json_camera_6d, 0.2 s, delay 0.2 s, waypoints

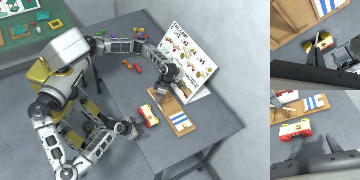R 39 204 1236, 64 17 75, 42 74 -53, 66. L 121 61 1290, -23 78 59, -21 55 -81, 4. Base. Camera 1186, 0 -59 -81
{"right": {"position": [0.039, 0.204, 1.236], "rotation": [0.647, -0.651, -0.398, 0.419, 0.739, -0.527], "gripper": 0.066}, "left": {"position": [0.121, 0.061, 1.290], "rotation": [0.951, 0.306, -0.039, -0.211, 0.552, -0.806], "gripper": 0.004}, "base": [0.000, 0.000, 0.000]}

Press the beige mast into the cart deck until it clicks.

{"right": {"position": [0.039, 0.204, 1.236], "rotation": [0.647, -0.651, -0.398, 0.419, 0.739, -0.527], "gripper": 0.066}, "left": {"position": [0.111, 0.069, 1.269], "rotation": [0.920, 0.292, 0.263, 0.027, 0.620, -0.784], "gripper": 0.000}, "base": [0.000, 0.000, 0.000]}
